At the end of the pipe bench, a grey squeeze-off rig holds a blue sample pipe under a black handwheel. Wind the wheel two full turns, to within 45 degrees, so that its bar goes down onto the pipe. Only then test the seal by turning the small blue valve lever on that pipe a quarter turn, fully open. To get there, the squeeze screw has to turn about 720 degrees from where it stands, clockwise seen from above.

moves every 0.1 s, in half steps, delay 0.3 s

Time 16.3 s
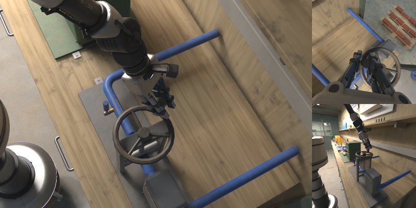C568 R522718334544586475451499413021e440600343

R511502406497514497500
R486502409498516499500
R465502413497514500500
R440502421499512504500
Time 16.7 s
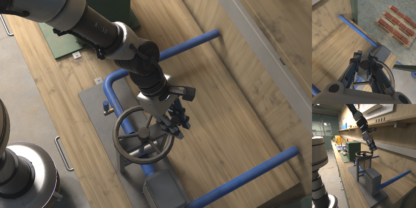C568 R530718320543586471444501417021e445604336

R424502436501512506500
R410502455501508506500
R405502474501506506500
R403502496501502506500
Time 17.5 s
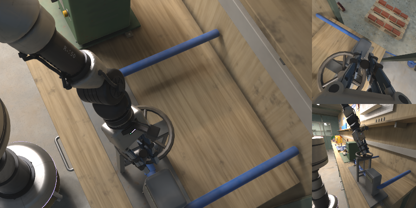C568 R508718301538586466432502427022e438596326

R446504577501482506500
R467504589502478504500
R489502594503478503500
R514502597504476501500
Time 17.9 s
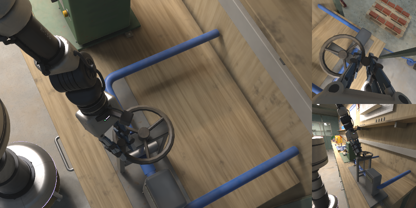C568 R494718310538587468436500424021e432590330

R538502593503476500500
R563504584500476497500
R583502572499480494500
R594502553499484494500
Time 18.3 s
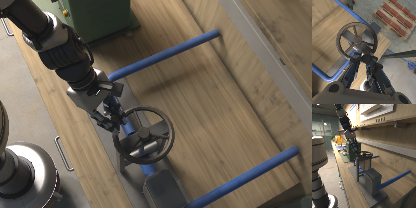C568 R490718326539588473445499416021e429588338

R599502534
R601502512499494494500
R598502497499498494500
R593502477499502494500
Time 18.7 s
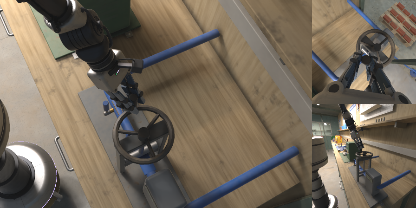C568 R503718339543587477454499411021e432592344

R581502463498506496500
R568502454498504496500
R549502455498504496500
R532502464501504496500
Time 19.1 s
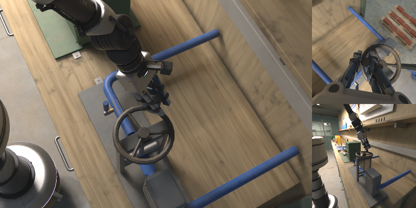C568 R519718337544586476452500412022e439598344

R521502474498502496500
R514502483
hold
hold
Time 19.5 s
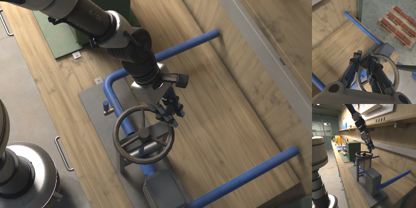C568 R527718329544586474448501414022e443603340

hold
R497490500497498500528
R488478506
R472454516
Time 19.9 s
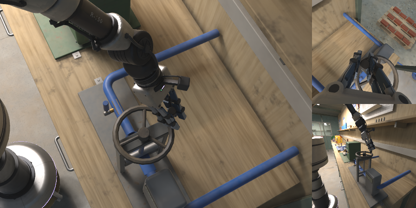C568 R527718328545585473448501415021e443603339

R456436526500500500500
R441420535
R427420536502502501500
R410434538502502504500
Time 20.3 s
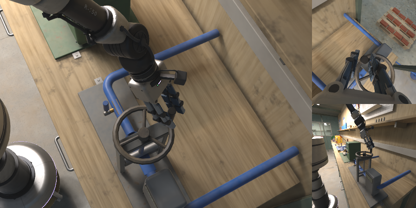C568 R524712330545585473449500414040e440599340

R399460539502504504500
R397506535502506504500
R406550530503506505460
R424588521503504505460
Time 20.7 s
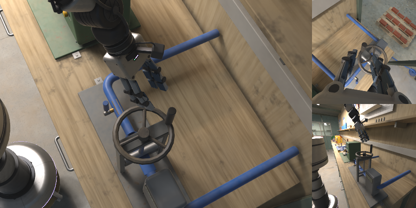C568 R509698337544586473448500415050e426586342

R444606512502504504460
R462616505502504504460
R473622504502502504465
R483624502
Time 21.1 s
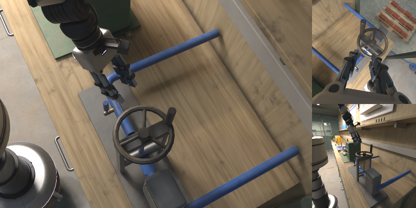C568 R492708343541587473445500416039e421583346

R490622500502502501500
R497618497
R501612496
R504594495
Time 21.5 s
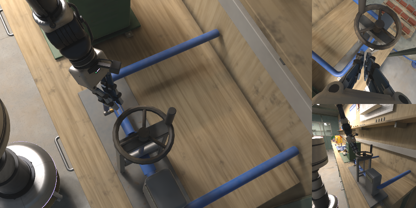C568 R487732343539588473444500417004e435596351

R505574497
R504546498
R500528500
R503510500
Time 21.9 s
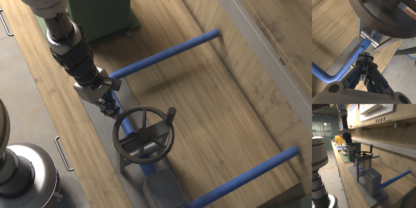C568 R487753342538588473443500418000e447614355

hold
hold
hold
R495498509
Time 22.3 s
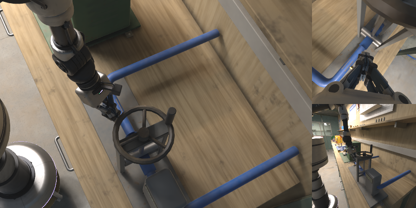C568 R487758342539588473443500418000e450621356

R489498520500498500500
R480498538500494500500
R473498550500492500500
R468504559500492500500
R459516570502490501500
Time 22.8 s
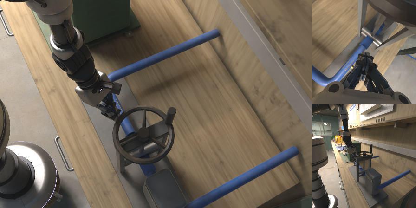C568 R487758344539588473443500418000e450620357

R456530573500488503500
R460544565502488504500
R466558552
R470568540503494505500
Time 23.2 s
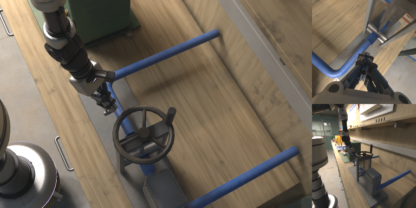C568 R482758353541588475448500415000e447621365

R477570525
R486564511
R489548501501498506500
R493536497
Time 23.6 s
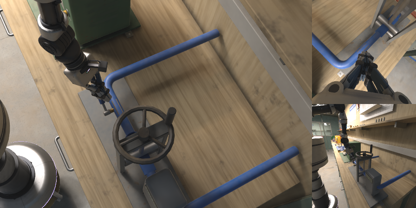C568 R477766363543587477452501412000e445628375

R494528495
hold
hold
R494512495
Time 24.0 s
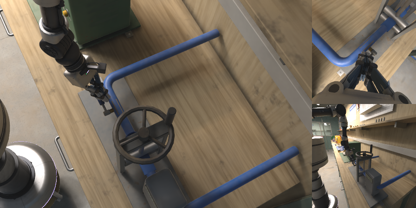C568 R476772365543588478453501412000e446634377

R491494495
R488460498499498502500
R486424504500496500540
R481402511500496500540
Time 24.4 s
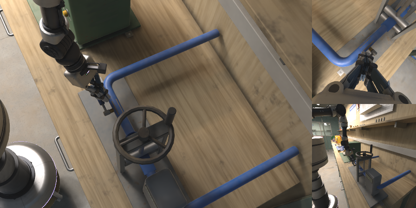C568 R476772365542588479453501412000e446633376

R473402514499494502540
R471410517499494502540
R469424516499494502540
R476446511502494501540
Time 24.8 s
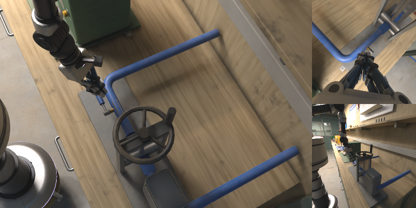C568 R473760365542589480455501411005e441621375

R484466507502496501540
R495484503500498500540
R499496502499500502540
R500500500500500500540
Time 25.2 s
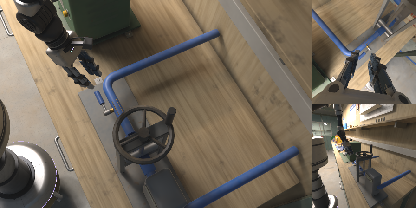C568 R467745368542589481459500409040e432606374

R500500500500500500540
R500500500500500500540
R500500500500500500536
hold
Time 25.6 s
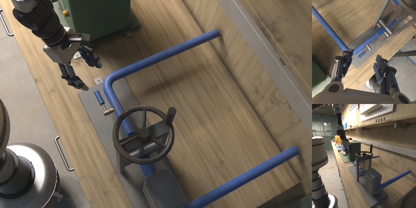C568 R466743369542589482460500408076e431604374

hold
hold
hold
hold
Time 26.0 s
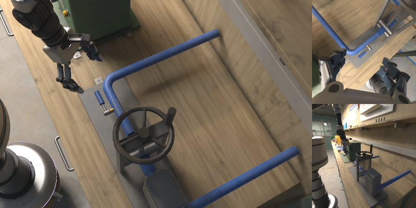C568 R466743369542589482460500408110e431604374

hold
hold
hold
hold
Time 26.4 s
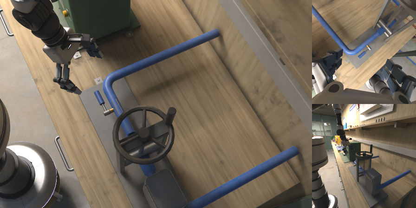C568 R466743369542589482460500408120e431604374

hold
hold
hold
hold
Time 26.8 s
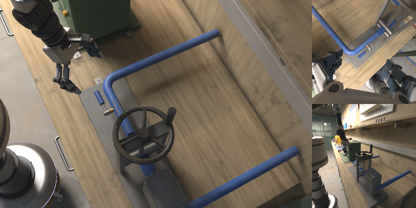C568 R466743369542589482460500408120e431604374

hold
hold
hold
hold
